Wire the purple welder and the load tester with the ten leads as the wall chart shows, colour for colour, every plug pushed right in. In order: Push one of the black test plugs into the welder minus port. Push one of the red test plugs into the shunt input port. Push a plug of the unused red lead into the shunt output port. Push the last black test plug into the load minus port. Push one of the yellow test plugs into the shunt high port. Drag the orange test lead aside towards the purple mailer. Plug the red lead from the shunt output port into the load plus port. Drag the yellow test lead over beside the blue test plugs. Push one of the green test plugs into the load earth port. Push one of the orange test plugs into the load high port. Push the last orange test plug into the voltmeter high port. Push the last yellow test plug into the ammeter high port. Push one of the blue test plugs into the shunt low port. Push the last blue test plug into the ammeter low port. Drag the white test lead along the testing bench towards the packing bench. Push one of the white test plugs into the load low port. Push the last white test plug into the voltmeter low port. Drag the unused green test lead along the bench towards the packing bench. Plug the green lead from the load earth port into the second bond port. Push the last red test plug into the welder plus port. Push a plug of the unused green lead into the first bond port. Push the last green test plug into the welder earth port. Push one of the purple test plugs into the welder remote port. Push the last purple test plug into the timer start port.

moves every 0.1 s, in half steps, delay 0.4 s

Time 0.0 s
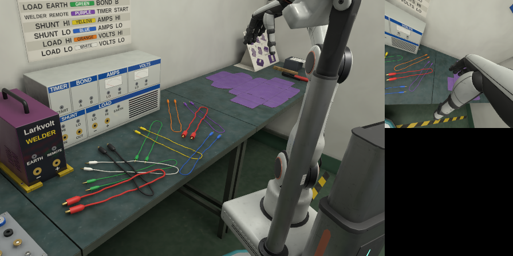C530 R577579570500600500452501588136t521485675i530648677m506649678r482650673l460647646e598560451

hold
Ri499500500m500498500
Ri497500500m500473498r500485502l500497502
Ri494500500m501437479r501441491l502469509
Ri493500499m502422446r502416458l509424494
Rm503444439r503429424l511413455
Rm502476456r501467433l506445432
Rm501495483r501494464l502484451
R500500500m500498491l501501481
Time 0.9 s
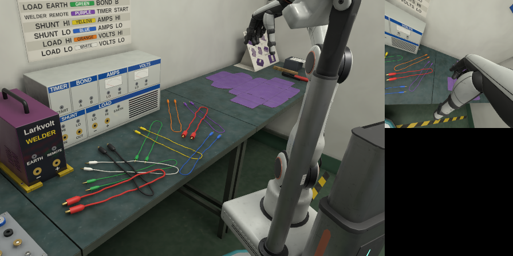C530 R577579570500600499452501588119t521485675i525648677m506601667r483609671l461627653e598560451

Rm500500493r501500498l501502495
Rr501500499l500502495 B500505500
Rl500501496 B501517500
R497498497 B502533500
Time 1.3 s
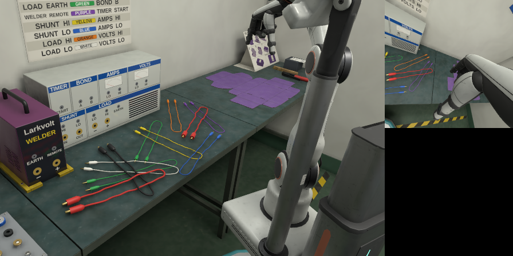C530 R577579570500600500452501588097t521484675i522643678m509562612r485557595l469554590e598560451

B502546500
B502552499
B502551499
B502544500
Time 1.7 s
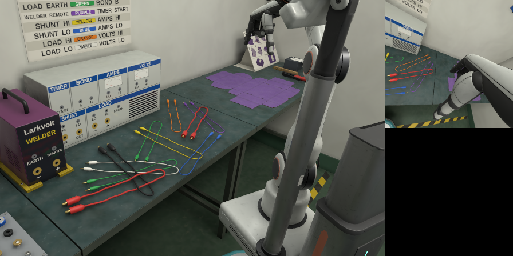C530 R573579568500600499452501588097t521484675i522643678m509562605r486557594l469556585e595560450

B502532500
B501516500
hold
hold
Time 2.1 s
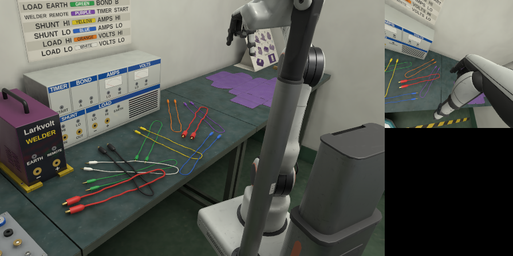C530 R552579558500600500452501588097t521484675i522643678m509562605r486557594l470556585e576560441

hold
hold
hold
hold
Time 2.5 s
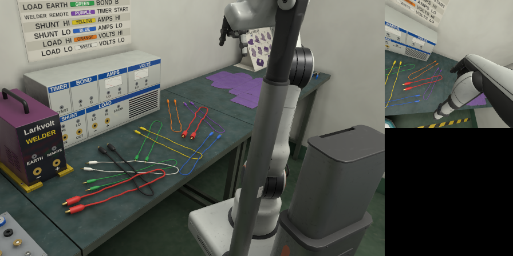C530 R547579556501600500452501588097t521484675i522643678m509562605r486557594l470556585e568560437

hold
R484512493498506498500t500504501i499498500
R466524487497514497500t500509501i499492500
R444538479497520495500t500513501i500491500
R430548470495524495500t500513501i500493499
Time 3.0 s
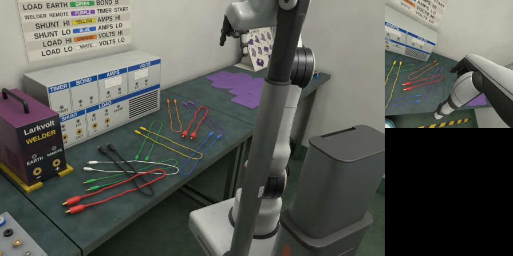C530 R547579556500600499452501588097t521484675i522643678m509562605r486557594l470556585e568560437

R418556462493526497500t500512500i500492499
R415560457496524499500t500512500i500490500
R412564451496526501500t500511500i500489500
R414564451495526505500t500511500i500489500
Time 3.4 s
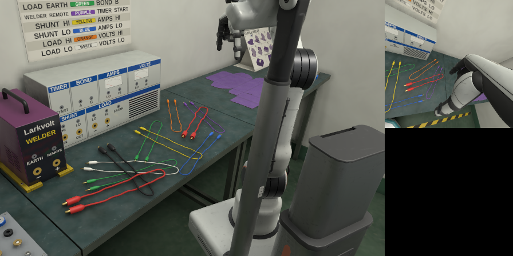C530 R541584553502600497461504592083t522493677i521634679m509562605r486557594l470556585e568560433

R418566452495526507500t500510500i500489498
R417570455495528507500t500509499i500489491
R415570457495528507500t500509494i501488483
R414572461497528507500t500509487i502489481
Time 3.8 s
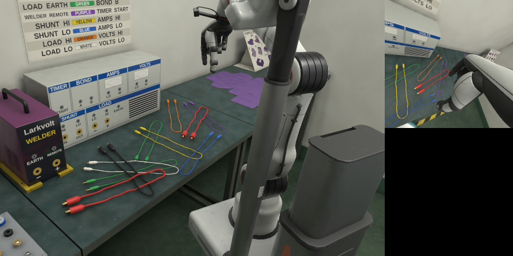C530 R522598544503600493480508598062t522508677i521623678m509562605r486557594l470556585e572561428

R415572467502528508500t501509483i502490487
R412570470504528509500t500503491i502491495
R412566472506524511500t501505490i500497499
R408568473509524512500t501509494i500496500
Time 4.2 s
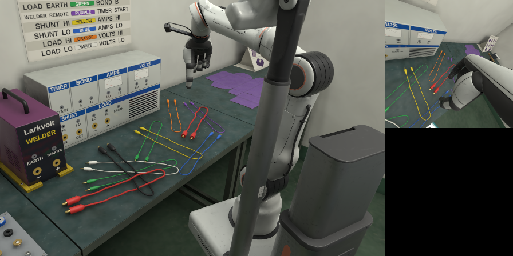C530 R504613534498599490500510599042t522521675i522606669m509562605r486557594l470556585e575561429

R410566470511522514500t500503499i500498499r500500499l500500499
R409564468512518516500t500508500i502490496m500500497r500501497l501500497
R408564464512516518500t500500499i500499500m500500501r499500500l501500500
R408568461512516520500t501501497m500500501r500500501
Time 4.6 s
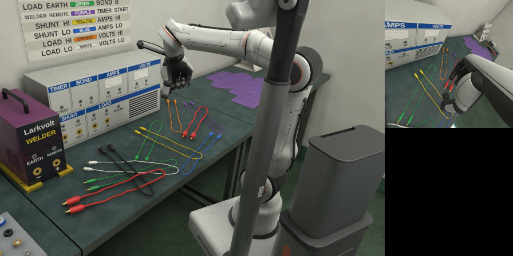C530 R484628528491599495520507598028t522529660i524595656m509562605r486557594l470556585e571560436

R409568456511514522500t501499498
R414568453511510524500t501503499i500498500
R417570446509508525500t502512496i502490496m500500497r500500497l500500497
R425572445507506523500t501503500i500501500m500501500r499500500l500500499
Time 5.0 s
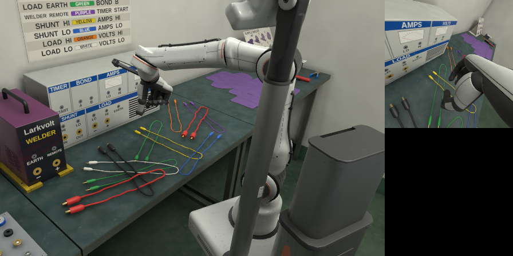C530 R463643521481598507534500594016t523538657i525590654m509562604r486557592l470556583e560560442

R439568454504504520500t500500501i499503501m500500501l500500501
R456562465503502516500r500500502l500500502
R473550479500500510500m500500501
R489536494
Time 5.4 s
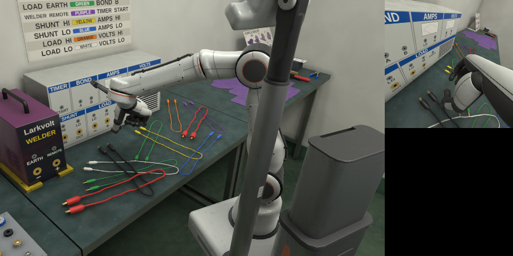C530 R442658512467593518543498590014t524540654i525590655m509561605r486557593l470556584e546563444

R498520500498500502500
hold
hold
hold
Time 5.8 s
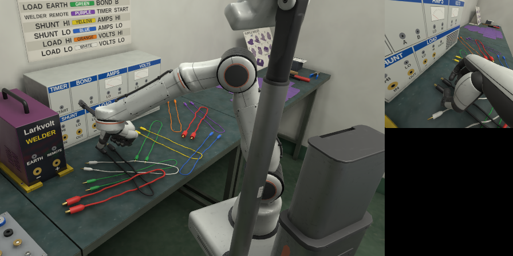C530 R431671504458588522545499589015t524540655i524593656m509562606r486557594l469556585e535566443

hold
hold
hold
hold
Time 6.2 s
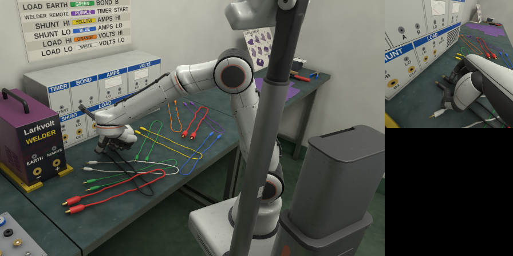C530 R430674504457588522545500589016t524540655i524593656m509562606r486557594l469556585e534567444

hold
R502496502
R504496501
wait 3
R488506503500508500500
R477514507500518500500
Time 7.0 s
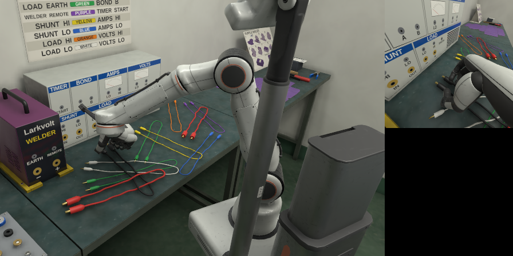C530 R431674504457588522545500589016t524540655i524593656m509562606r486557594l469556585e534567444

R471518508500520500500
R473516508500518500500
R485508505500512500500
hold
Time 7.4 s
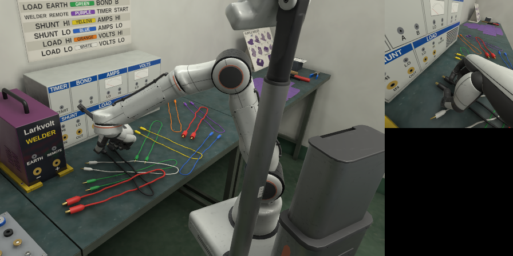C530 R429675504458588523549500587016t524540655i524593656m509562606r486557594l469556585e533568444

hold
hold
R502500500
R502504500
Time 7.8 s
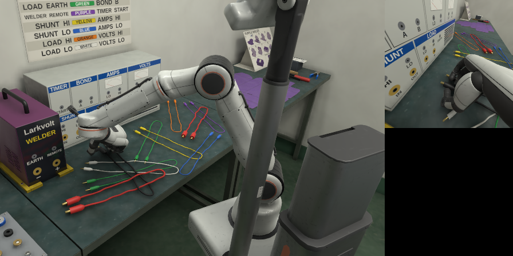C530 R424678506462588528558500581016t524540655i524593656m509562606r486557594l469556585e522573445

R502506500
R502508500
R502510500
R502510500
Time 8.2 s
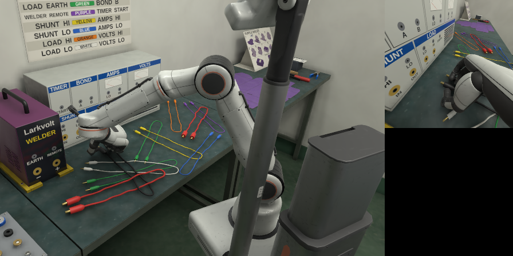C530 R424678506461588528558500581016t524540655i524593656m509562606r486557594l469556585e522573445

R502498500
hold
hold
hold
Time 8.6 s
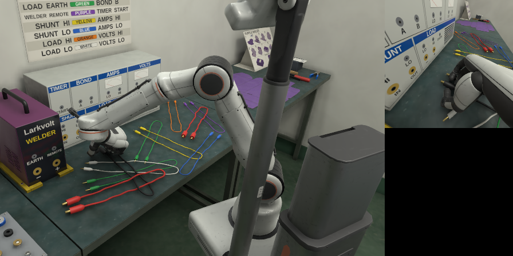C530 R424680506461588528558500581016t524540655i524593656m509562606r486557594l469556585e521573445

hold
hold
R504496501
R504492499498500502500i500501500
R496494493
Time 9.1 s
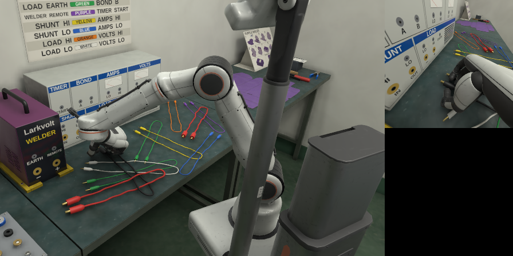C530 R424680506462588528558500581016t524540655i524593656m509562606r486557594l469556585e521574445

R488498484
R486502481
R488504482i500499500
R496510491
